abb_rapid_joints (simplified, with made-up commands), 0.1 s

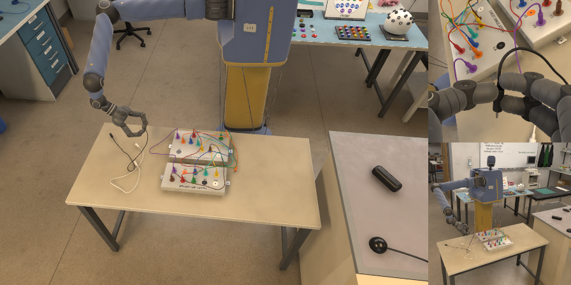R joints 106 87 -125 92 -56 47 140, 597 -609 160, 12 74 -66, 80 -46 -38, 1, tips 0 -13 159, 15 9 160, -15 12 161. Torso joints 729. Base. Camera 1591 -227 1249, -64 -1 -77, -1 100 0
MoveAbsJ [105.6,86.7,-124.6,91.5,-55.9,46.9,140.4], v10, fine, tool0;
g_MoveTo 1.0;
Set_thumb [0.0,-13.3,159.1];
Set_index [15.2,8.6,160.4];
Set_middle [-15.2,11.9,160.8];
Set_torso [728.6];
Set_base [0.0,0.0,0.0];

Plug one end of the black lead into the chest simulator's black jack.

MoveAbsJ [99.9,86.4,-125.7,93.9,-36.2,54.6,141.7], v400, fine, tool0;
g_MoveTo 0.0;
Set_thumb [0.0,10.6,141.4];
Set_index [15.2,-11.3,147.2];
Set_middle [-15.2,-9.9,147.5];
